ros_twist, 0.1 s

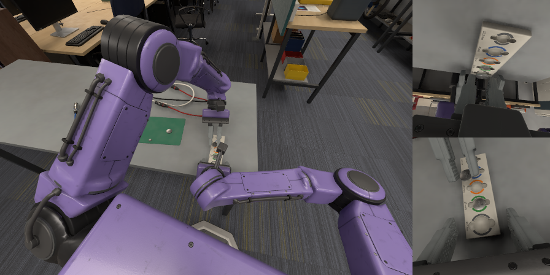R 354 93 21, 65 16 -74, 24 -97 0, 75. L 424 123 54, -66 -23 -71, 28 -96 5, 19. Base. Head 23 54. Camera 117 27 528, 54 23 -81, 39 -92 0

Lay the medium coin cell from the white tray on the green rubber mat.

right_twist: {linear: {x: -0.001, y: -0.002, z: 0.081}, angular: {x: 0.00, y: 0.00, z: 0.00}}
right_gripper: {position: 0.075}
left_twist: {linear: {x: -0.001, y: 0.206, z: 0.056}, angular: {x: -0.04, y: 0.06, z: 0.50}}
left_gripper: {position: 0.016}
cmd_vel: {linear: {x: 0.000, y: 0.000}, angular: {z: 0.00}}
head: {pan: 0.00, tilt: 0.00}
